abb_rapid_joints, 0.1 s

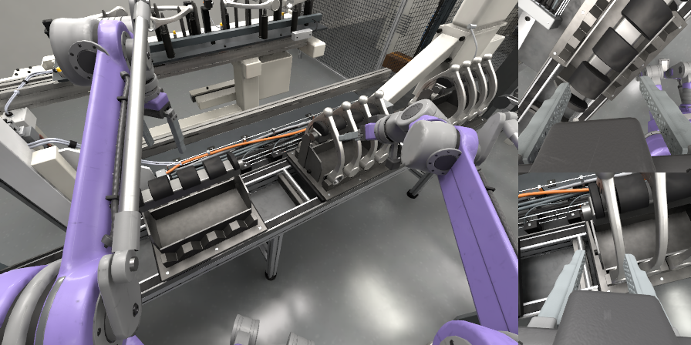R joints 0 15 81 34 46 -42, 624 -85 286, 56 40 -73, 46 -88 -12, 44. L joints 28 5 63 6 80 -29, 376 371 353, 0 0 -100, 0 -100 0, 80. Torso joints 161. Camera 40 23 743, 62 19 -76, 29 -96 0
T_ROB_R: MoveAbsJ [0.3,14.8,81.1,33.5,46.3,-41.9], vmax, fine, tool0;
T_ROB_R: g_MoveTo 44.0;
T_ROB_L: MoveAbsJ [28.3,5.0,62.5,5.6,80.0,-28.8], vmax, fine, tool0;
T_ROB_L: g_MoveTo 80.0;
Set_torso [160.5];

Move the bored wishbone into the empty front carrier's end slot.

T_ROB_R: MoveAbsJ [1.9,18.1,84.6,46.2,44.6,-56.1], vmax, fine, tool0;
T_ROB_L: MoveAbsJ [28.9,4.8,62.4,5.5,80.1,-29.4], vmax, fine, tool0;
